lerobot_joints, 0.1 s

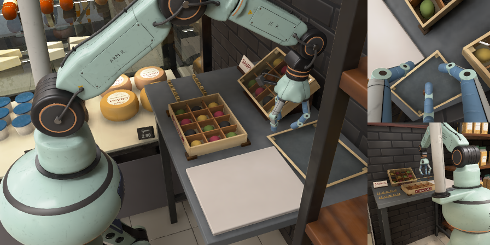R joints 3 42 73 0 66 -28, 562 -33 79, -14 0 -99, 89 43 -13, 52, tips 0 -41 147, 27 15 147, -26 15 147. Torso joints 282. Base. Camera 106 -757 732, 17 77 -61, 96 -27 -7
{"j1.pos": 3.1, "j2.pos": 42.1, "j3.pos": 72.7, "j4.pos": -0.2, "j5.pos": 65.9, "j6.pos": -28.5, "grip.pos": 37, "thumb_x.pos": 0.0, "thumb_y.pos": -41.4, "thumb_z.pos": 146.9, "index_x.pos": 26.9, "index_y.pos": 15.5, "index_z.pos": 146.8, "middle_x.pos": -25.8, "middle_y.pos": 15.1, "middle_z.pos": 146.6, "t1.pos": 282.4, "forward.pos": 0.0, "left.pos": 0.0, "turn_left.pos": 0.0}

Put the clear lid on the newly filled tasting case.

{"j1.pos": 5.3, "j2.pos": 45.5, "j3.pos": 66.7, "j4.pos": -0.1, "j5.pos": 66.0, "j6.pos": -25.2, "grip.pos": 28, "thumb_x.pos": 0.0, "thumb_y.pos": -29.4, "thumb_z.pos": 146.9, "index_x.pos": 21.9, "index_y.pos": 12.5, "index_z.pos": 146.8, "middle_x.pos": -21.8, "middle_y.pos": 13.1, "middle_z.pos": 146.6, "t1.pos": 282.4, "forward.pos": -0.2, "left.pos": 0.1, "turn_left.pos": 0.0}
